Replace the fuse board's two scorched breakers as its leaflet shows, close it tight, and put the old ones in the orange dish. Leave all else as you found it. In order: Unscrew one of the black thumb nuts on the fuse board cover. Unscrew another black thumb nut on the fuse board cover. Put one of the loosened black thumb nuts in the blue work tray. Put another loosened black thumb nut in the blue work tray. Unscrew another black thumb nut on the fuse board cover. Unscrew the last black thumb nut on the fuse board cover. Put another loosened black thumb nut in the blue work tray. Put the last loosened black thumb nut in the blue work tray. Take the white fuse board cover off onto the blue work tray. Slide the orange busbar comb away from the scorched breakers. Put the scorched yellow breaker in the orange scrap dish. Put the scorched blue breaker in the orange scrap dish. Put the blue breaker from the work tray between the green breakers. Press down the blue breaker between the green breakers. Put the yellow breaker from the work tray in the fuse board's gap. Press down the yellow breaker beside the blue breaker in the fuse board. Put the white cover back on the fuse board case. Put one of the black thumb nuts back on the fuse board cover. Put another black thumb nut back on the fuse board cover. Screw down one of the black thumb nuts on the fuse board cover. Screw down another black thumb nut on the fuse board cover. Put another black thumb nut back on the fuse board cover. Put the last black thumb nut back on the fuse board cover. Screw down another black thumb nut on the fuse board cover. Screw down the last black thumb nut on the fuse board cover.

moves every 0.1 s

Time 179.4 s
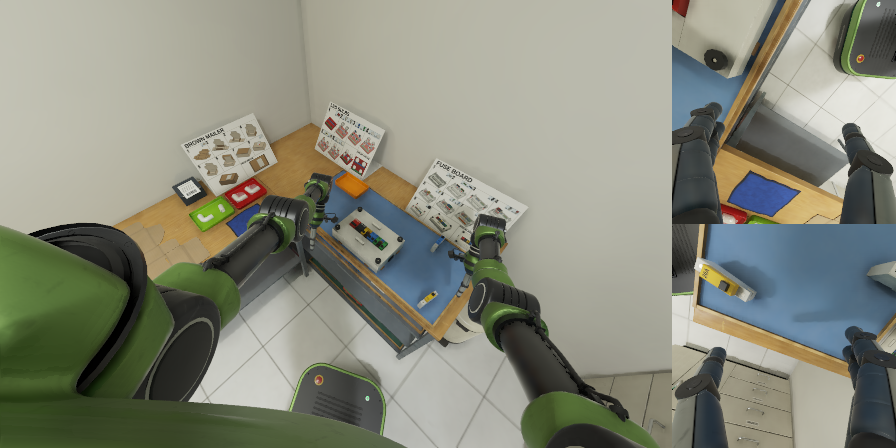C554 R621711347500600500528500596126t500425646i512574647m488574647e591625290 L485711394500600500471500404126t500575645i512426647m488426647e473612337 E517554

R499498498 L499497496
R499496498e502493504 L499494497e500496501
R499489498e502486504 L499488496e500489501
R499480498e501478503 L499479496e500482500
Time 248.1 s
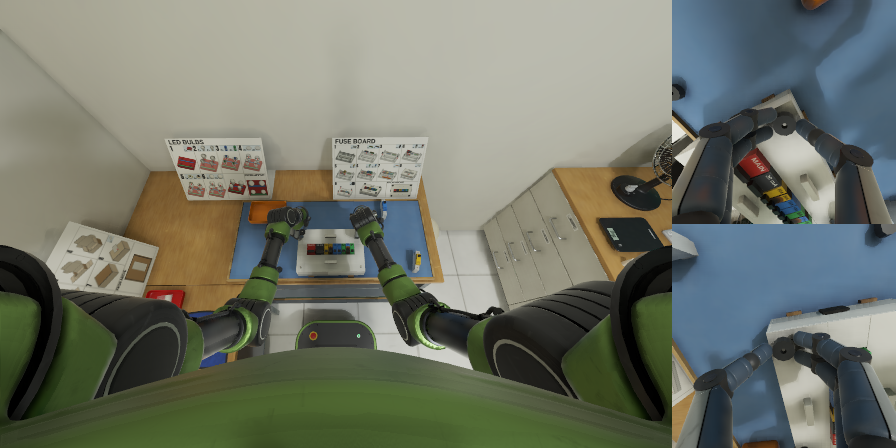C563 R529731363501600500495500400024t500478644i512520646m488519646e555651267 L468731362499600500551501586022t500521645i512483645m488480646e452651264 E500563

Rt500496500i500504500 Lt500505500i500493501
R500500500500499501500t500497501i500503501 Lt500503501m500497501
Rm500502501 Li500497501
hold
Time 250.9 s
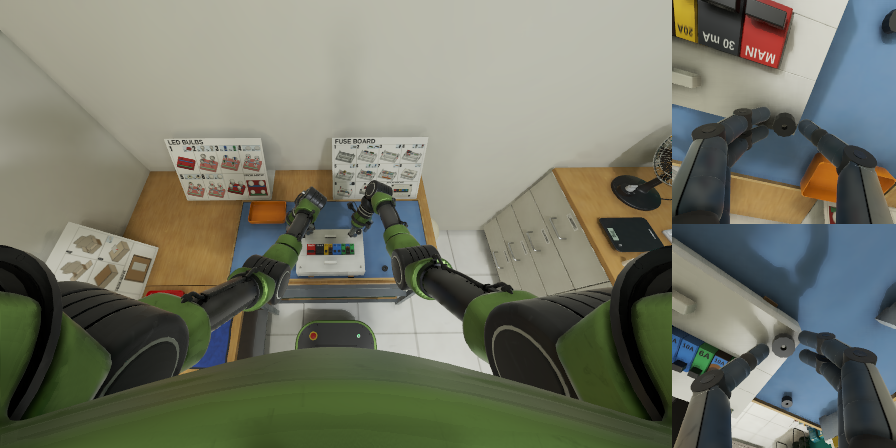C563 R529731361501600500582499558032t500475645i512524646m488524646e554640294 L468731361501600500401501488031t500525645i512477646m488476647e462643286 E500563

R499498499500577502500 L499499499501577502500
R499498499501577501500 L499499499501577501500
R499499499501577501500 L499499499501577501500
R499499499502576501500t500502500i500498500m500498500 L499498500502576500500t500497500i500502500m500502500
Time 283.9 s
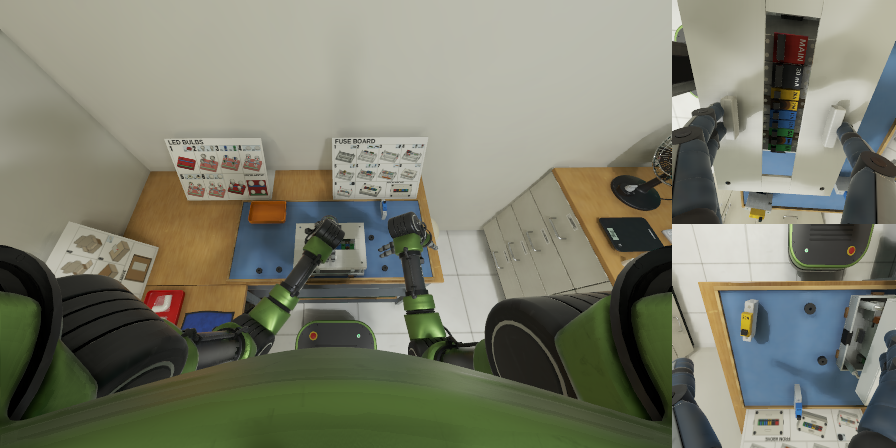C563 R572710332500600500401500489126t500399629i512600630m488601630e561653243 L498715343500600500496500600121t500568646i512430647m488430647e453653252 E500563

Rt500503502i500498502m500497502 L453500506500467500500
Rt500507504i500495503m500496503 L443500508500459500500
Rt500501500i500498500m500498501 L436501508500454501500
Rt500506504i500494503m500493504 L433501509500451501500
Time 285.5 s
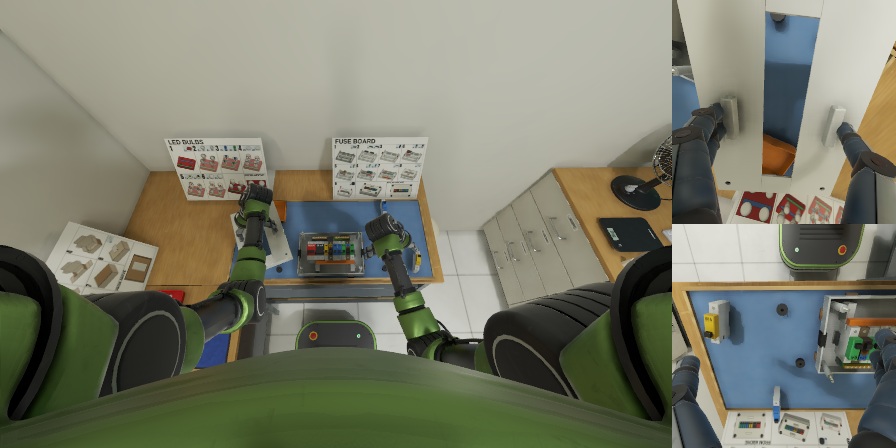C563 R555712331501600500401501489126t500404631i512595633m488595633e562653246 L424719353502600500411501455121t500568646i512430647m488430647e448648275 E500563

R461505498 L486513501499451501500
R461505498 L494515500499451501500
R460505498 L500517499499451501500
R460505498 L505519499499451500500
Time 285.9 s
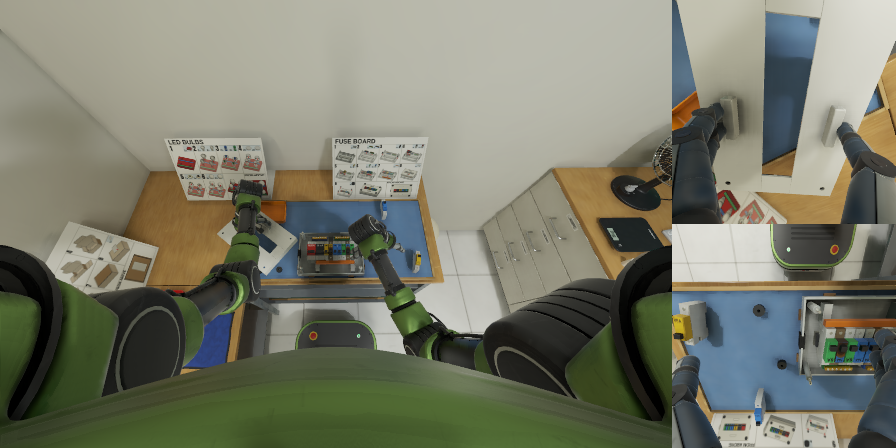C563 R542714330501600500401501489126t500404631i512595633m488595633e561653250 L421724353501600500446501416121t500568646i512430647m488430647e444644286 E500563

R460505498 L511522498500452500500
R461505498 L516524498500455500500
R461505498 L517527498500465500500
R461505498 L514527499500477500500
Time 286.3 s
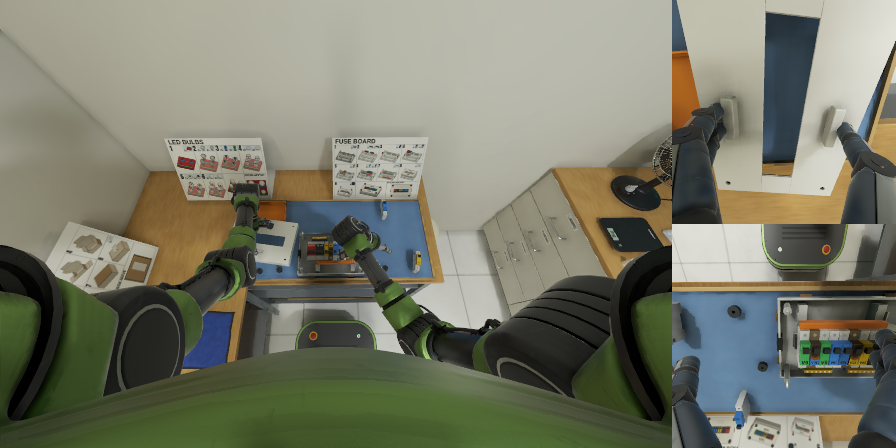C563 R530716330501600500401501489126t500404631i512595633m488595633e558652254 L425732353501600501491501400121t500568646i512430647m488429647e442640293 E500563

R461505497 L510524498
R461505498 L506519498t500459502i500535504m500534504
R461505498 L503511499t500486503i500512503m500511503
R461506498 Lt500501500i500499500m500499500
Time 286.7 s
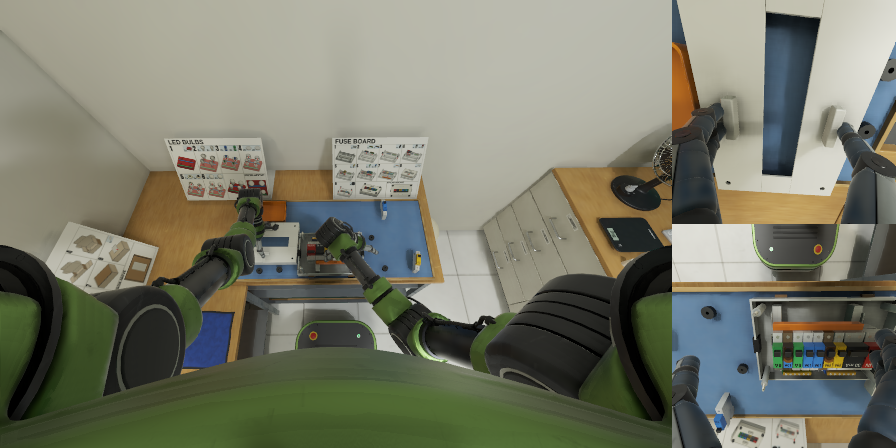C563 R518718329501600500401501489126t500404631i512595633m488595633e553652259 L427739353501600500502500400122t500569646i512429647m488429646e441636299 E500563

R462508497 Lt500502500i500498500m500498500
R466512498 Lt500502501i500497500m500497500
R473518499 Lt500502501i500496499m500496499
R482521499 Lt500510496i500492496m500492496
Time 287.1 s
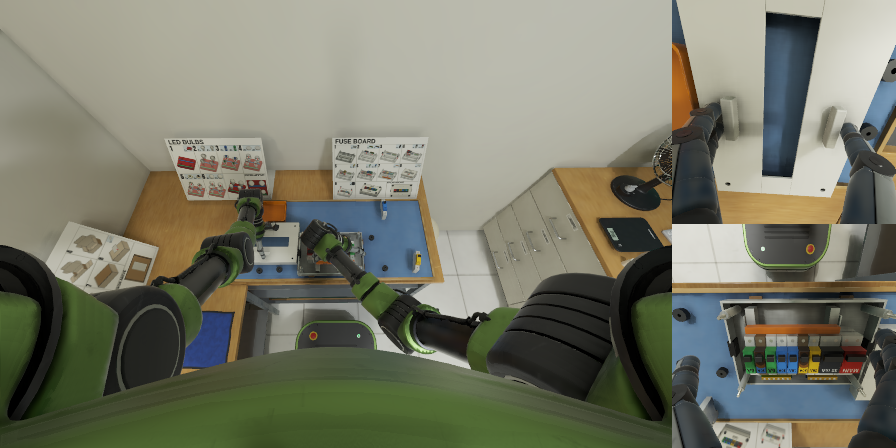C563 R507721329501600500401501489126t500404631i512595633m488595633e546650264 L428739354501600501502500400126t500573646i512425646m488425646e441636300 E500563

R491518499 Lt500510495i500494496
R496510498 Lt500507496
R499504498 Li500498499m500499499
hold
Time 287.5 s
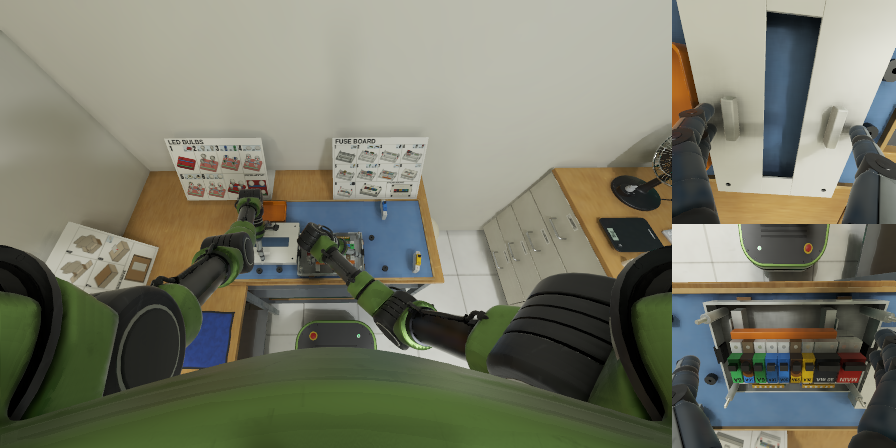C563 R504726329500600500401500489126t500404631i512595633m488595633e544649266 L428739353501600500502500400126t500582641i512419643m488419642e441636299 E500563

hold
hold
hold
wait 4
L501498498
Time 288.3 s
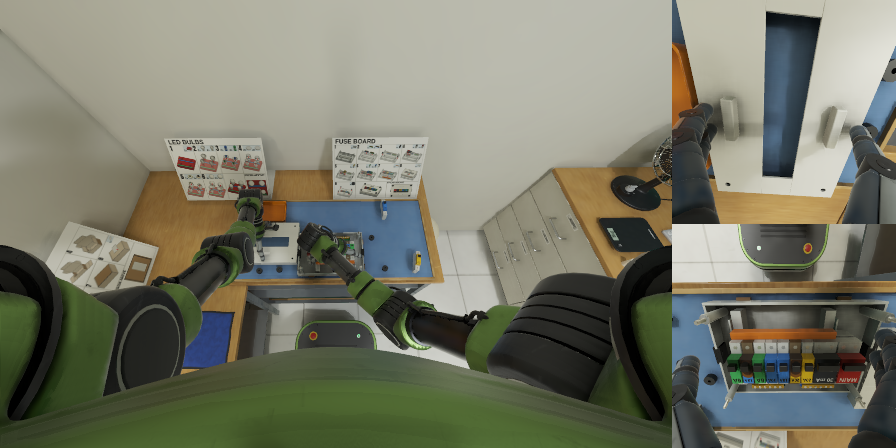C563 R504726329500600500401500489126t500404631i512595633m488595633e544649266 L428739353501600500502500400126t500582641i512419643m488420642e441636300 E500563

R502499499
hold
hold
R501500499
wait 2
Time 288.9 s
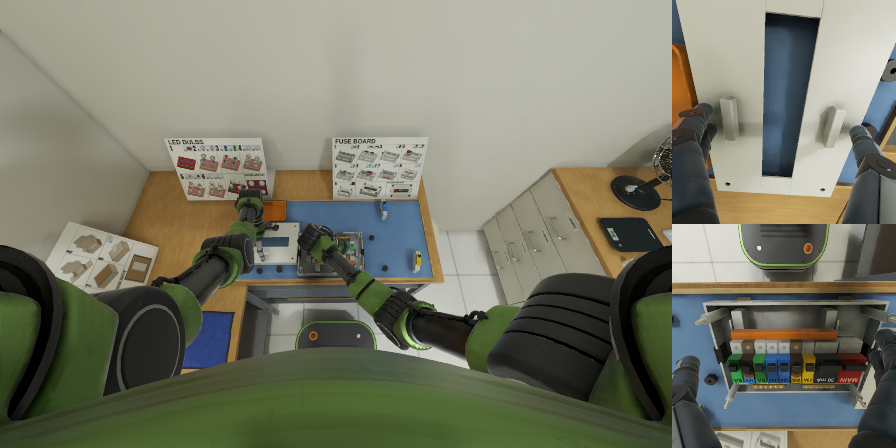C563 R504726329500600500401500489126t500404631i512595633m488595633e545649266 L428739353501600500502500400126t500582641i512419643m488420642e441636299 E500563

R501509499 L501487499
R501520498 L503476499501500499500t500497502i500505503m500502502
R501529498 L511470496505499497500t500489504i500513504m500510504
R501532498 L519471493510499494500t500489504m500511504
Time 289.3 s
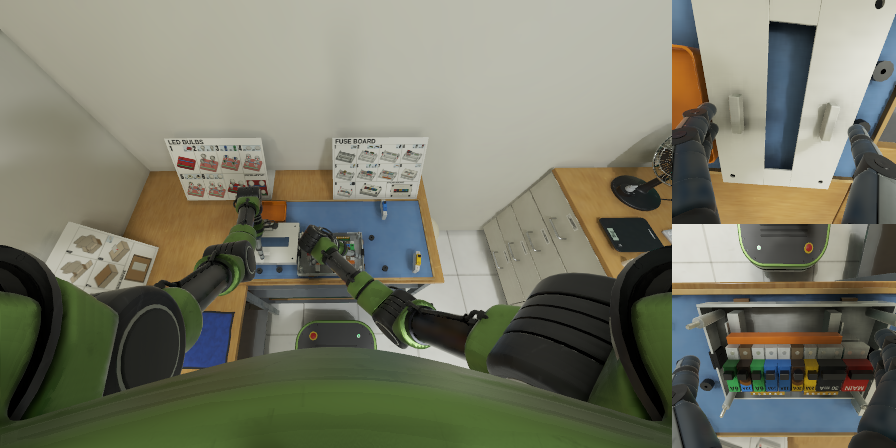C563 R504731329500600500401500489126t500404631i512595633m488595633e544649266 L428734353502600502502502400126t500578643i512424645m488422644e442640293 E500563

R501529498 L522478492511499493500t500491502i500510501m500510502
R502524498t500504503i500496503m500495503 L520484492509499494500t500487501i500513501m500512501
R501516499t500512508i500488508m500488508 L516490494507500495500t500488500i500513500m500513500
Rt500511508 L513493495505500496500t500489500i500512500m500512500
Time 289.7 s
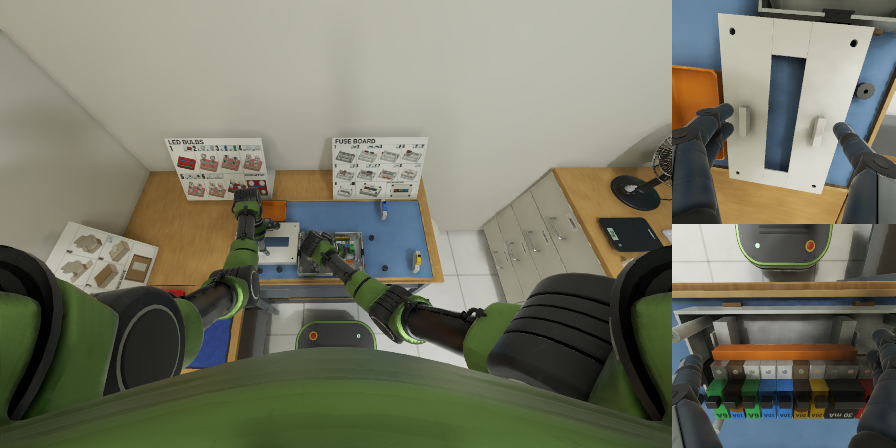C563 R504739329500600500401500489126t500408635i512591636m488590636e541648270 L434728352508599512503512401106t500562646i512440647m488438647e445646281 E500563

Rt500503502i500498501m500497502 L513494496505500496500t500489500i500512500m500512500
R501501499t500505502i500498500m500496502 L512494497505499496500t500489500i500512500m500512500
Rt500511505i500494502m500491504 L513494496504499496500t500489500i500512500m500512500
Rt500515507i500490504m500488506 L512494496504499496500t500489500i500512500m500512500
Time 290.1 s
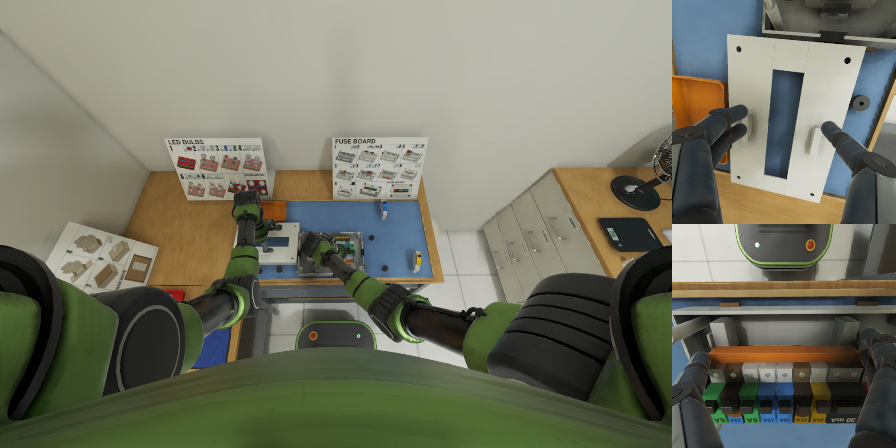C563 R504740329500600500401500489126t500413637i512584640m488587638e541648270 L438727351512598517505517402078t500549646i512455647m488453647e446648276 E500563

Rm500488506 L513494495504500496500t500489500i500510500m500512500
Rm500487506 L513494495504500496500t500490500i500505500m500505500
R500500496t500515508i500494504m500483509 L514494495504500495500t500495500i500504500m500505500
R500500493t500511506i500498502m500486507 L515494495504500495500t500499500i500502500m500502500
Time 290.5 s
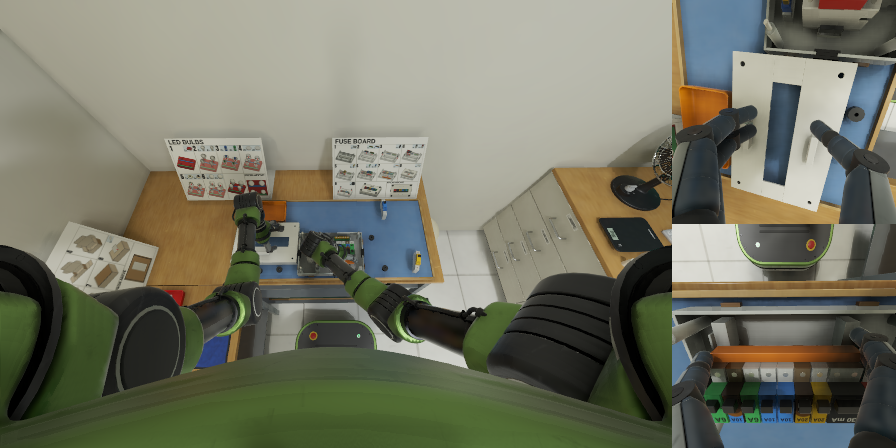C563 R504740329501600500401501489126t500414638i512576643m488588638e541648270 L442725350516596521506521402058t500538646i512463647m488462647e447649272 E500563

R500501490t500508505i500501501m500488507 L515494495504499495500t500494499i500506500m500506500
R501501488t500505503i500504498m500489505 L515494495503499495500t500497499i500502500m500502500
R501501488t500505503i500505498m500490505 L515495495503499495500t500499500i500499500
R502501488t500504502i500503499m500493503 L515495495503500495500i500498500m500499500
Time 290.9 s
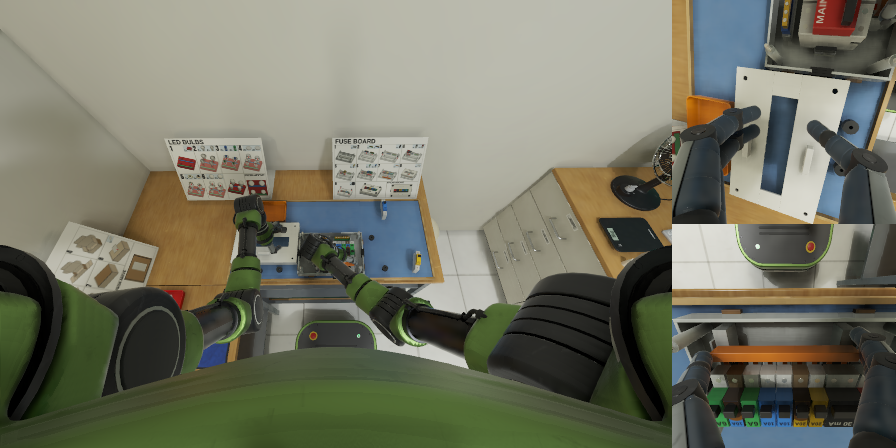C563 R504739326500600501401501489126t500413638i512578643m488587639e542649268 L447723349521595525508524403051t500534645i512466647m488466647e448650268 E500563

R501501491t500502501i500499501m500498501 L515495495503500495500
Rt500500499m500501500 L515495495503500495500t500501500
R501501496t500498499i500499501m500502499 L515494495502500495500
Rt500497498i500502500m500503498 L515495495502500495500
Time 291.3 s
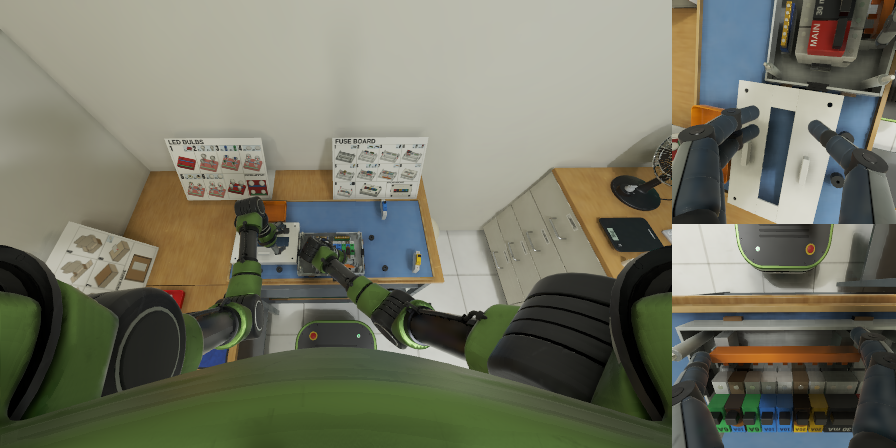C563 R504740324500600500401500489126t500412637i512578644m488589638e543649266 L451722348525593528509526404053t500536645i512465647m488465647e448651265 E500563

Rt500496497i500504498m500504496 L515495494502500495500
Rt500489492i500517489m500510493 L515495494502500495500
Rt500491493i500517488m500506495 L515495494502500495500
R501498499t500492494i500512491m500502498 L515495495501500495500
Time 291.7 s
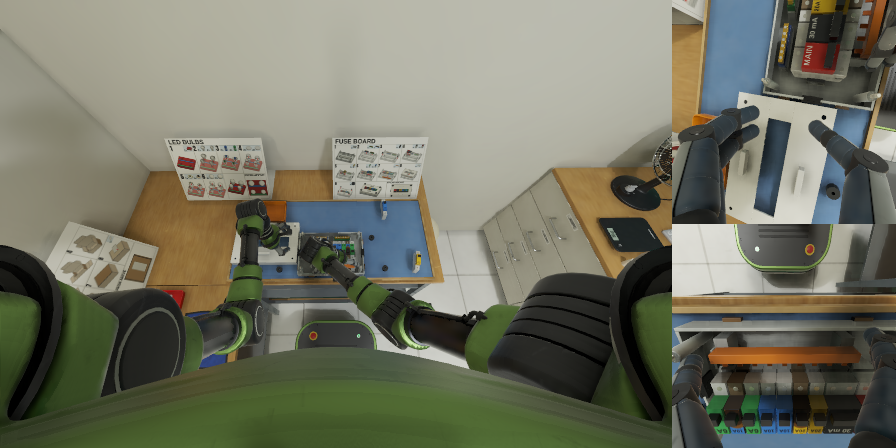C563 R504740324500600500401500489126t500404632i512591636m488597632e543649266 L456721347530591530510528405054t500536645i512465647m488465647e449651262 E500563

R502492498t500494495 L515495495501501495500
R502484498i500501499 L516495495501501495500
R502479498t500495496 L516496494501501495500
R502475498 L516496494501501495500
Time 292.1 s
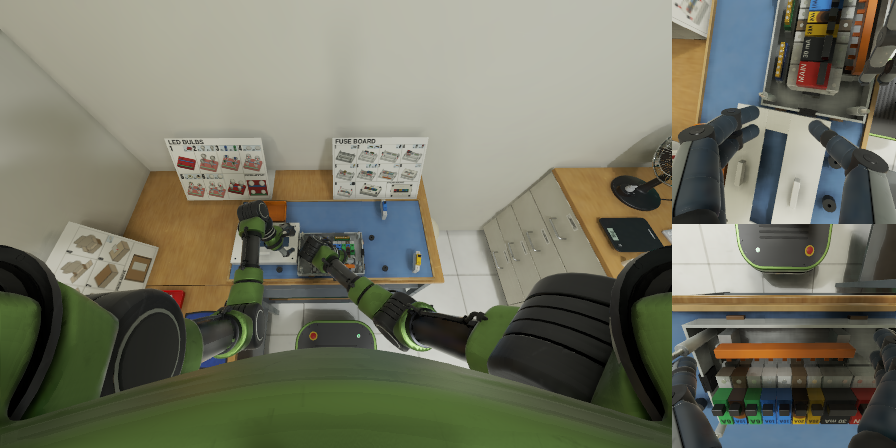C563 R505736324500600500401500489126t500401629i512594633m488595633e545650265 L461719345535589530511528405054t500536645i512465647m488465647e449652260 E500563

R503471499t500501501 L516496495501501495500
R506466499t500505503i500495503m500495503 L515497495500501495500
R521465499t500513509i500488509m500488509 L515497495500501494500
R538469497t500512509i500488509m500488509 L515497495500501494500
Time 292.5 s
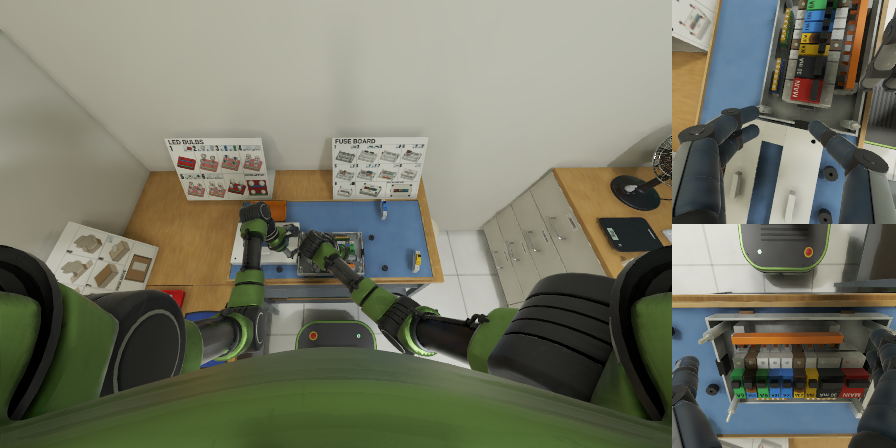C563 R506727324500600500401500489126t500405632i512590637m488591636e548651262 L465718344540586530512528405054t500536645i512465647m488465647e450652259 E500563

R554475496t500512508i500487508m500488508 L515497495500501494500
R563481495t500513509i500485507m500485507 L516496495501501495500
R568485496t500513508i500486505m500485505 L516497495500502495500
R565488496t500512505i500490503m500488503 L515497495500502495500
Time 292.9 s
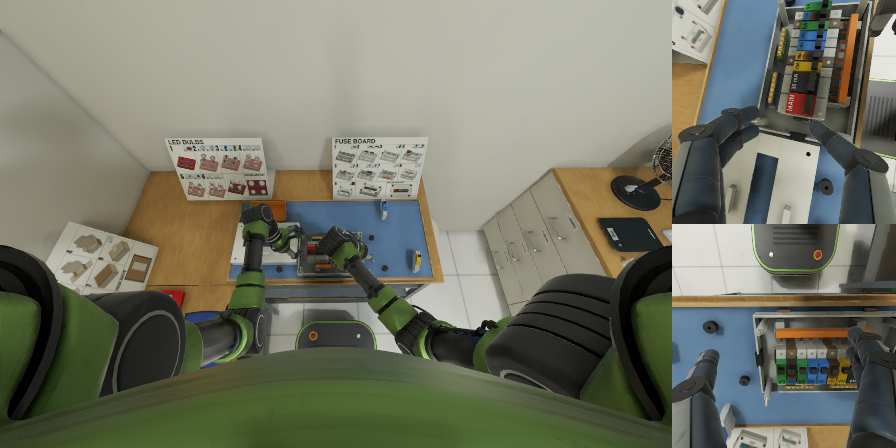C563 R524720323499600500401499489126t500421644i512573646m488573646e558653253 L470718343546584530512528405054t500536645i512465647m488465647e450652258 E500563

R548491497t500515502i500488501m500489501 L510498496
R528495497t500512500i500488500m500488500
Rt500511500i500490500m500489500 L502500498
Rt500511500i500490500m500489500
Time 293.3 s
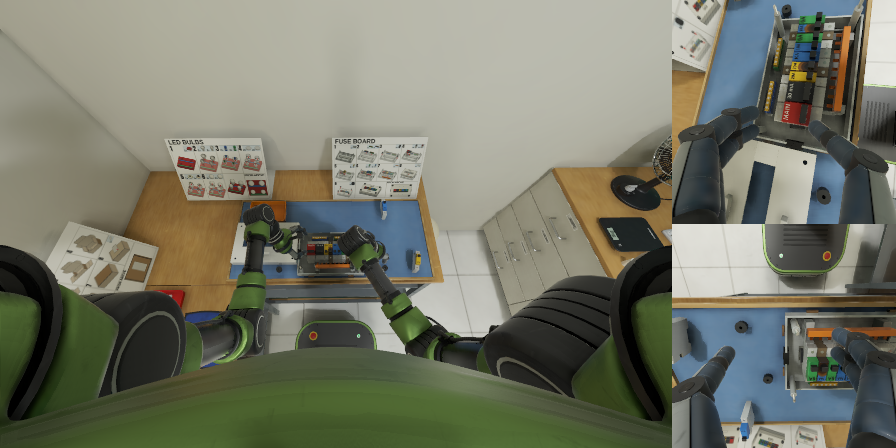C563 R535718323499600500401499489104t500437646i512558647m488558647e562653247 L472717342549582529512527404054t500536645i512465647m488465647e450652258 E500563

Rt500511500i500489500m500488500
Rt500511500i500489500m500489500
Rt500511500i500489500m500489500
Rt500511500i500489500m500488500
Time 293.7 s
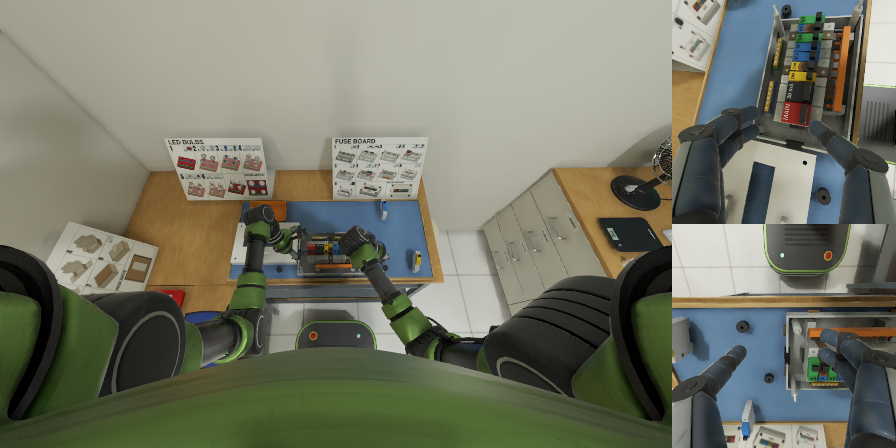C563 R536718323500600500401500489078t500451646i512546647m488545647e562653247 L473717342549582529512527404054t500536645i512465647m488465647e450652258 E500563

Rt500511500i500489500m500490500
Rt500510500i500495500m500495500 L500500500
Rt500505500i500496500m500497500
Rt500501499i500498499
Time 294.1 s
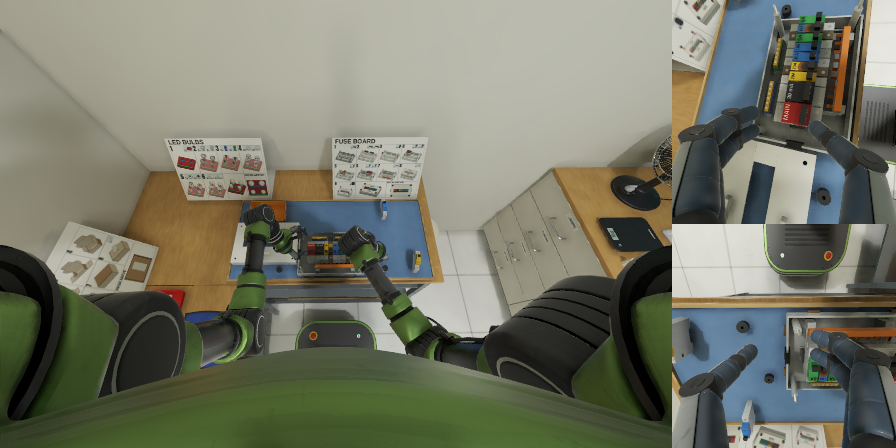C563 R536718323500600500401500489057t500462646i512537647m488537647e562653247 L473717342549582529512527404054t500536645i512465647m488465647e450652258 E500563

Rt500506499i500493499m500493499
Rt500504499i500498499m500497499
Rt500501500i500501500m500501500
hold
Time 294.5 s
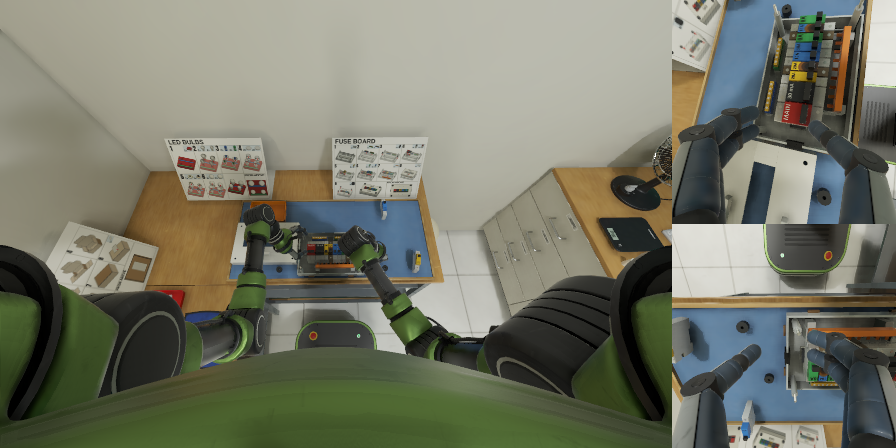C563 R536718323500600500401500489051t500466645i512534646m488534646e562653247 L473717343549582529512527404054t500536645i512465647m488465647e450652258 E500563

R511497499 L502499498500501499500
R531494498t500499500m500501500 L507499497500501497500
R550491497 L511499496500502496500
R562489496 L514498495500502495500
